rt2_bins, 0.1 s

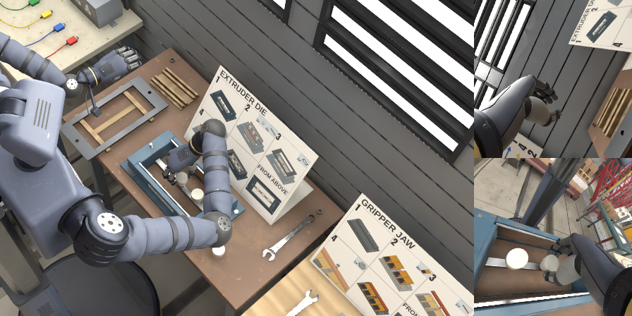R 426 -36 921, 0 0 -100, -94 34 0, 34, tips 15 21 125, 24 70 126, 7 70 126, -10 40 66, -22 39 59. L 518 317 1053, 79 21 -57, -60 43 -67, 20, tips 15 -29 124, 21 -64 125, 4 -64 125, -12 -65 121, -28 -66 109. Base. Camera -118 -780 2677, 36 34 -87, 76 -65 6

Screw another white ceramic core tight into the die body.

0 128 128 128 128 128 86 211 129 132 127 128 126 128 128 126 128 128 128 127 128 128 127 128 128 128 128 128 128 202 128 128 128 128 128 128 128 128 128 128 128 128 128 128 128 128 128 128
